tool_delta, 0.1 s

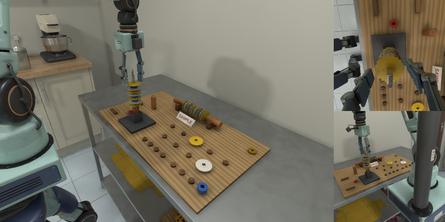R -138 281 743, 0 100 0, 64 0 77, 67. Base. Camera 510, 0 50 86, 100 -1 0

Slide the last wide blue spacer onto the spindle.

R489500487500500500500 B500500500
